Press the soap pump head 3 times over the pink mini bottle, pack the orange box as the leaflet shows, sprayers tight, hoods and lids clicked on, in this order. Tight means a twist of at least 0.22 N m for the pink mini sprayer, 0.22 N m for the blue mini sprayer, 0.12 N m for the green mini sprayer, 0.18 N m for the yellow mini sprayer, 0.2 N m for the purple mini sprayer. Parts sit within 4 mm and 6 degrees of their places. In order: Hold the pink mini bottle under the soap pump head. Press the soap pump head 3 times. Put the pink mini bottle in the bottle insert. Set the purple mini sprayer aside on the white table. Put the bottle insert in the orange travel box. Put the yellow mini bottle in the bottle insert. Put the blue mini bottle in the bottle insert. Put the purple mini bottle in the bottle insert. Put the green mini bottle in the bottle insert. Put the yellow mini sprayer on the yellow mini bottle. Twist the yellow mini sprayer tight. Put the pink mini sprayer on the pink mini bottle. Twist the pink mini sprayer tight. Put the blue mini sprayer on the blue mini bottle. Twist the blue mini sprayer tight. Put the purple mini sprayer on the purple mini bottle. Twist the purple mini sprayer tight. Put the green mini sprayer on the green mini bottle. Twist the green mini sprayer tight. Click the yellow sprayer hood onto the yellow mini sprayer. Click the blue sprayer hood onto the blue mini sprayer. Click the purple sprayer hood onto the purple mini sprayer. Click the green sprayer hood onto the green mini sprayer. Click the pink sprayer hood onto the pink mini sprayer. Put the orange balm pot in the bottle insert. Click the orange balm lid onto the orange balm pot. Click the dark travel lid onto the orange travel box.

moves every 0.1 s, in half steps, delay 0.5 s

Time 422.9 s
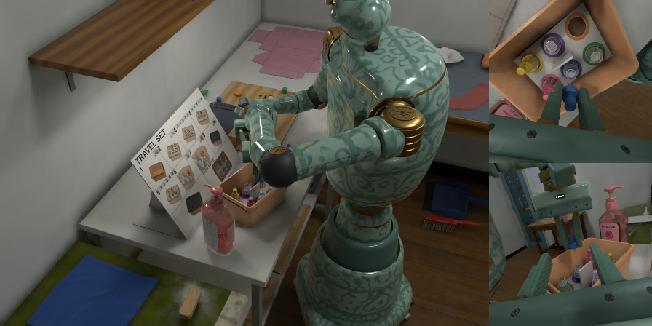C539 R504742564513500401401500487055e564747648 L507752538501600500600499502022e516683467

L502514501502500501500
L502520501
L502528501
L502534501
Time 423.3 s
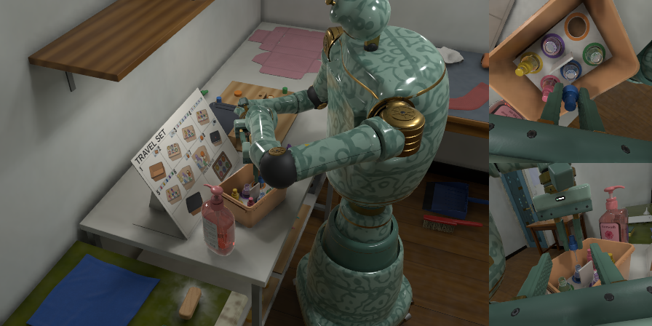C539 R504742564513500401401500487055e564747648 L507752538500600500600500502022e516683467

L502536501
L502536501
L503532499
L500528500
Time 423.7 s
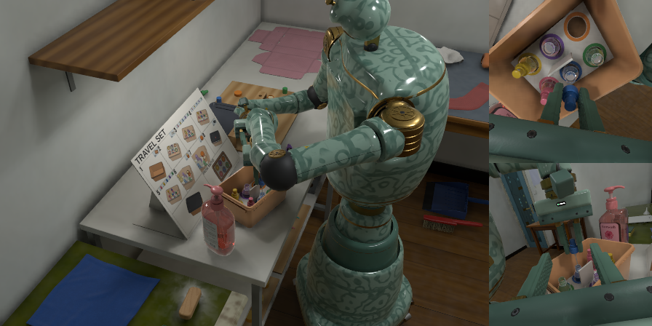C539 R504742564513500401401500487055e564747648 L507755538500600500600500502022e516685467

L500522500
L502518501
L500512500
L501512498500508500500
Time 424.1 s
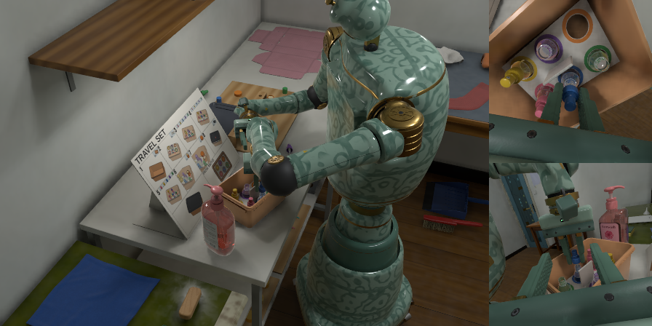C539 R504742564513500401401500487055e564747648 L508764538500600500600500502022e517691468

L501512498500546500500
L501512498500586500500
L501512498501604498500e490468515
L501512498501608498500
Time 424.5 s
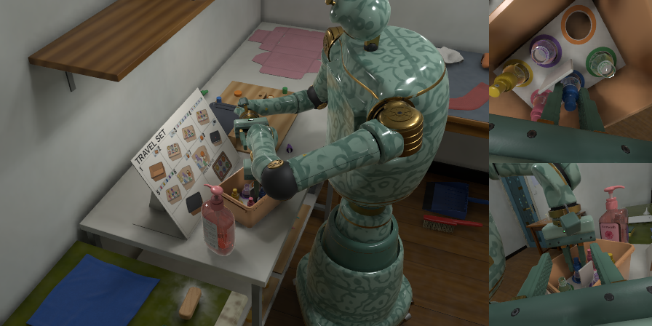C539 R504742564513500401401500487055e564747648 L507768538500600500600500502022e517693469

L501512498500610500500
L500512500502610501500
L500512500503610499500
L500512500503610499500
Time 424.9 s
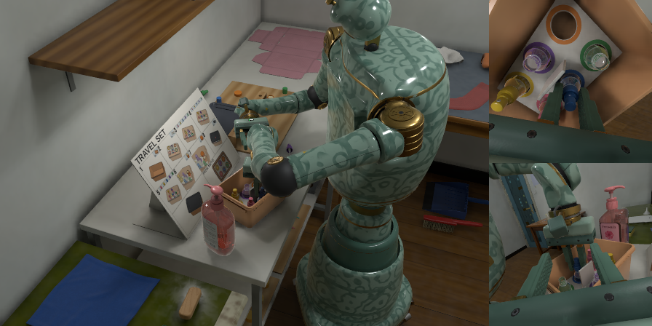C539 R505742564513500401401500487055e564747648 L508768538500600500592500461022e516688470

L500512500502610501500
L500512500502610501500
L500512500503608499500
L500512500501608498500
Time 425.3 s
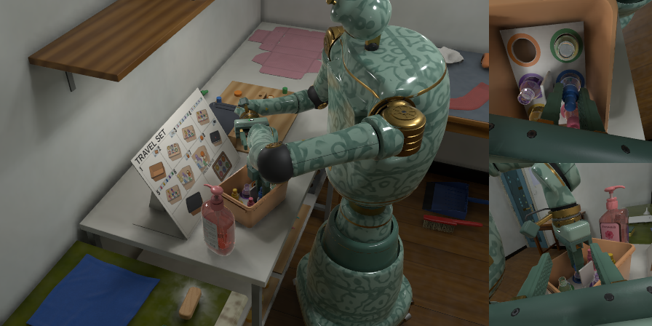C539 R505742564513500401401500487055e564747648 L508768538500600500534500406022e514681473

L499512502501610498500
L501512503503610499500
L502512501504610497500
L502512501504610497500e498482519
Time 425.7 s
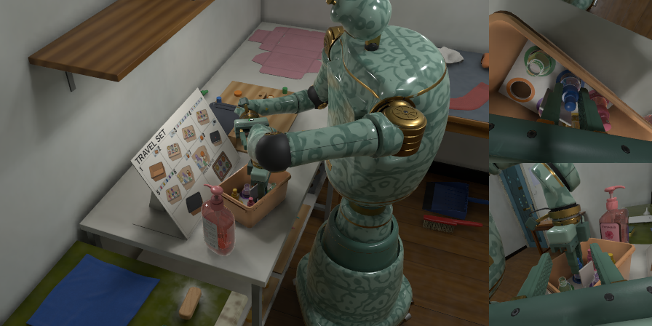C539 R505742564513500401401500487055e564747648 L508768538500600500464499407022e513677476

L503512499501608498500
L504512500501608498500
L504512500501610498500
L504512500502610496500
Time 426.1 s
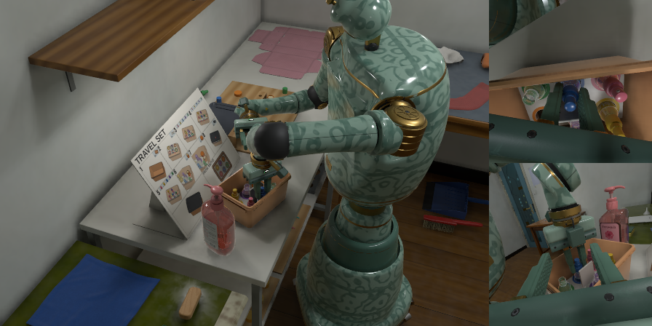C539 R505742564513500401401500487055e564747648 L507768538499600499408499462022e513671479

L504512500500608496500
L505512498499608497500
L505512498501610498500
L506512496500610496500e498506508
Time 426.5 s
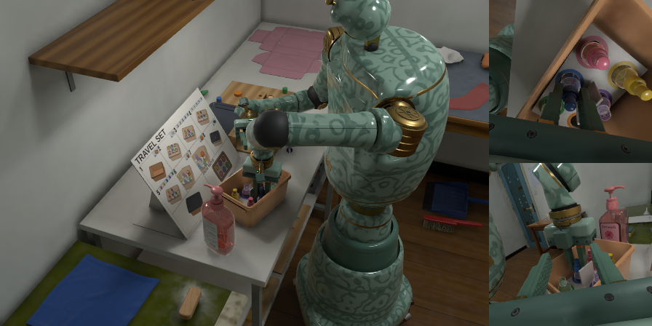C539 R504742564513500401401500487055e564747648 L507768538499600500414499550022e513665484

L506512496499608497500e498510499
L504512495499600497500
L504512495499564497500
hold
